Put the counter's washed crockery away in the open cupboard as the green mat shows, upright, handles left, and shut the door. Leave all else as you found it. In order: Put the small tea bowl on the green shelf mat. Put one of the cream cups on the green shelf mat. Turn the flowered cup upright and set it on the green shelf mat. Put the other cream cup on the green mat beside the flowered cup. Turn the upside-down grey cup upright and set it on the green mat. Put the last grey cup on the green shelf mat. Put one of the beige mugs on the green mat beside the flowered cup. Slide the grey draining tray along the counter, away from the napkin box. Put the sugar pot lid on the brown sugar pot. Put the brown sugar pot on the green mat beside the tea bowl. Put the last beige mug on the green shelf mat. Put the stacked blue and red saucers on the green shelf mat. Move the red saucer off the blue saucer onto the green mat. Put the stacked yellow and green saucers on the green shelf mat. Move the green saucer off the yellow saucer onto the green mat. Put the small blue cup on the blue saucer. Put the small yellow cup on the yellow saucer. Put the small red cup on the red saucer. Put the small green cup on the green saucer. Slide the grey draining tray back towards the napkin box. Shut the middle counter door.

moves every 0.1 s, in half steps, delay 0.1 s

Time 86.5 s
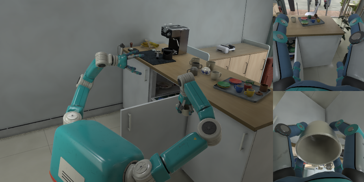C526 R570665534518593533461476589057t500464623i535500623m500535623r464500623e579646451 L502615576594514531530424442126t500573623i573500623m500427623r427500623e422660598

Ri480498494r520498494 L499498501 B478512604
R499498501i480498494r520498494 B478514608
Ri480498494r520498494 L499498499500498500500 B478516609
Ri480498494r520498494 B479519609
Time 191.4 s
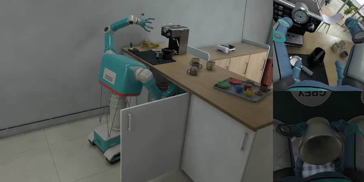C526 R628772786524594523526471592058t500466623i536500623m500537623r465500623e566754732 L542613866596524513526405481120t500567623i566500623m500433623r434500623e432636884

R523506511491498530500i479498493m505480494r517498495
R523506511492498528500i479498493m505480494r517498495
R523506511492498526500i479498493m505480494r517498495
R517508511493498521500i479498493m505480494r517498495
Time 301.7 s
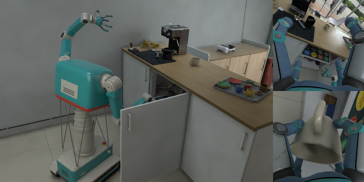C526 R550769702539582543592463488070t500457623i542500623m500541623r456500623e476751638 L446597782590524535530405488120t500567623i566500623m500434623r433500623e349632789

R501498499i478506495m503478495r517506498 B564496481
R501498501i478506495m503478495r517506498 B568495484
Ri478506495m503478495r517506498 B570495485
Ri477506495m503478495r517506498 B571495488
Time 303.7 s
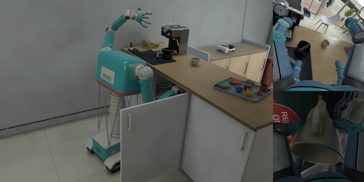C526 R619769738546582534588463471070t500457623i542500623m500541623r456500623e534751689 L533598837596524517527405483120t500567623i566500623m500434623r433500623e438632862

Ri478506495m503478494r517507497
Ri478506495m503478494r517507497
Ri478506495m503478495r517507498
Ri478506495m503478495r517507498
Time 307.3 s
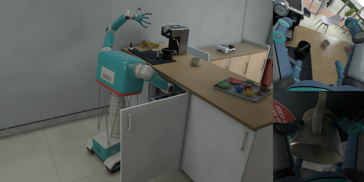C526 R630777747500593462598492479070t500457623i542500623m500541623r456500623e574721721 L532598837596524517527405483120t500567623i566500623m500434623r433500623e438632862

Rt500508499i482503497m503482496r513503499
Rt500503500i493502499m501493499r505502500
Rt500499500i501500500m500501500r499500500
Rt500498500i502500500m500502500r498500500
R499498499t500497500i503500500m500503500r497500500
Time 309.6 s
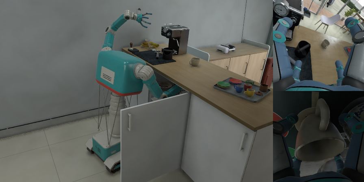C526 R630775747533594488592466480097t500444623i556500623m500555623r445500623e558740707 L532598837596524517527405483120t500567623i566500623m500434623r433500623e438632862

R494486497527494478500
R494482494529492481500
R493478493531492485500
R490476493531492488500
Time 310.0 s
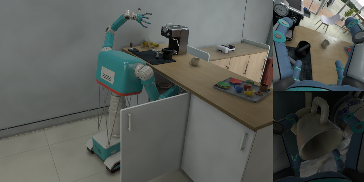C526 R629773747547588508586455476097t500444623i556500623m500555623r445500623e549746699 L532598837596524517527405483120t500567623i566500623m500434623r433500623e438632862

R481474488528494488500
R471476481524494490500
R459480474517496491500
R449482470511498491500
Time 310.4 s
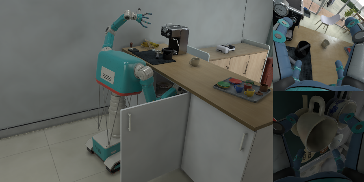C526 R626768745554580527584454471097t500444623i556500623m500555623r445500623e540750692 L532598837596524517527405483120t500567623i566500623m500434623r433500623e438632862

R449486473508498491500
R459490477506500494500
R477494486
R491496494
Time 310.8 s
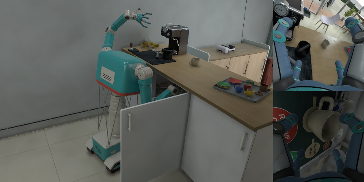C526 R616765739558574533581451469097t500444623i556500623m500555623r444500623e528752685 L532597837596524517527405483120t500567623i566500623m500434623r433500623e438632862

hold
hold
hold
hold
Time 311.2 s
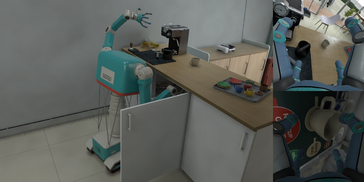C526 R614765738558574533581451468097t500444623i556500623m500555623r444500623e527752684 L532598837596524517527405483120t500567623i566500623m500434623r433500623e438632862

hold
R501498501
hold
hold
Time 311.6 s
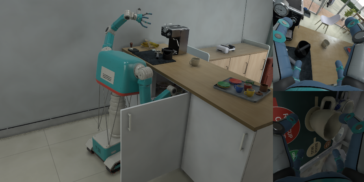C526 R615765738558574533581451468097t500444623i556500623m500555623r444500623e527752684 L532598837596524517527405483120t500567623i566500623m500434623r433500623e438632862

hold
B498500500
B491500501
B482500503
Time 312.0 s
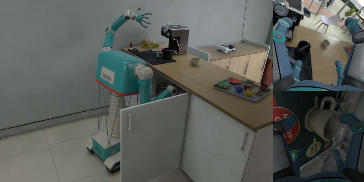C526 R615765738558575533581451468097t500444623i556500623m500555623r444500623e527752684 L532598837595524517527405483120t500567623i566500623m500434623r433500623e438632862

B472500505
B462500507
B453500509
B445500510
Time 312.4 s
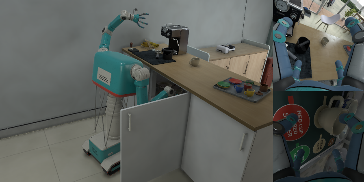C526 R606766732557575534582451469097t500444623i556500623m500555623r445500623e518752677 L523598830595524518527405483120t500567623i566500623m500434623r433500623e428632854

B440500511
B435500513
B432500514
B432501515
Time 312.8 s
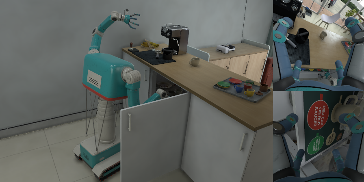C526 R587765719557574535582451471097t500444623i556500623m500555623r445500623e501752662 L501598814595524521528405484120t500567623i566500623m500434623r433500623e405632836

B433501515
B435501517
B440501518
B446501518
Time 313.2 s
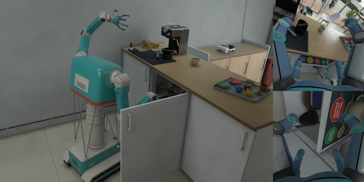C526 R565765703556574537583451473097t500444623i556500623m500555623r445500623e481752643 L477597796594524523528405485120t500567623i566500623m500434623r433500623e382632815

B454501518
B462501517
B471501517
B482501516
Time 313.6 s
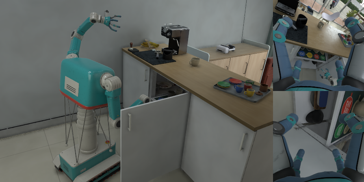C526 R550765691555574538583451475097t500444623i556500623m500555623r444500623e467752630 L461597783594524525528405485120t500567623i566500623m500434623r433500623e365632800

B492501514
hold
hold
hold
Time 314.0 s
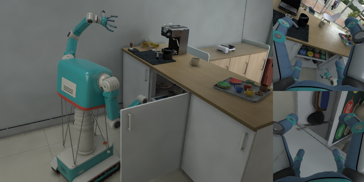C526 R547765691554574539584451477097t500444623i556500623m500555623r445500623e465752628 L455598781593524527529405486120t500567623i566500623m500434623r433500623e358632795

hold
hold
hold
hold
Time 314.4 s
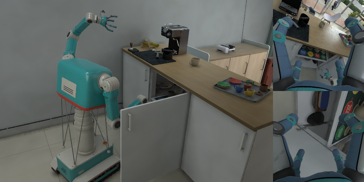C526 R547765691554574539584451477097t500444623i556500623m500555623r445500623e465752628 L454598781593524527529405486120t500567623i566500623m500434623r433500623e358632795

B500500500
R499496504500498500500
R497490517503496500500
R496484535504490501500e521498510
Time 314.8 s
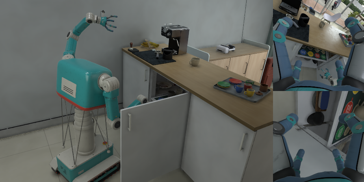C526 R546765692554574539584451478097t500444623i556500623m500555623r445500623e465752628 L454597781593524527529405486120t500567623i566500623m500434623r433500623e358632795

R494476555506484503500e536496512
R491466569507480501500e547494518
R486458584509476503500e556490523
R480452595509472503500e564484529
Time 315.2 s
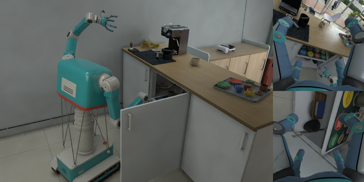C526 R545761703549573548587452485097t500444623i556500623m500555623r445500623e472751631 L454598781593524527529405486120t500567623i566500623m500434623r433500623e358632795

R475446601506468503500e574478533
R469442598503464503500e581470537
R465438597500462500500e586460541
R463436590497462500500e588450544
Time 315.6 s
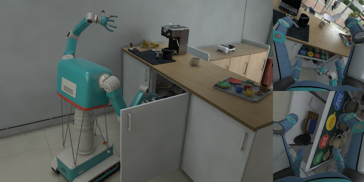C526 R539748727532572562589454506097t500444623i556500623m500555623r445500623e492744641 L454598781593524527529405486120t500567623i566500623m500434623r433500623e358632795

R463434578492462500500e591440547
R467436566487464499500e591428547
R473436554483468497500e590416545
R484436540479474496500e584406542
